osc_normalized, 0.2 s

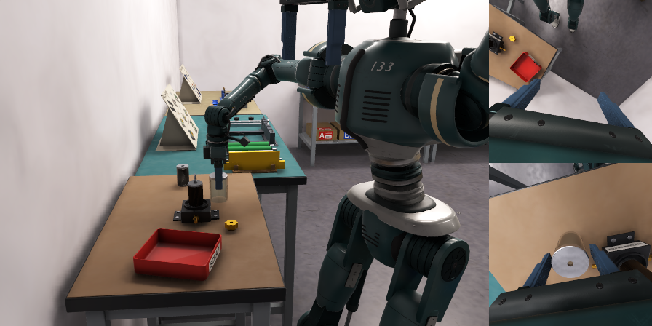R 296 -424 64, 0 -1 -100, 33 94 -1, 72. L 377 177 487, 0 0 -100, 0 100 0, 110. Base. Camera 744 728 527, -40 -86 -31, -91 42 0

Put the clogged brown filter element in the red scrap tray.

[0.000, 0.000, 0.000, 0.000, 0.000, 0.000, -0.45, 0.000, 0.000, 0.000, 0.000, 0.000, 0.000, -1.00, 0.000, 0.000, 0.000]
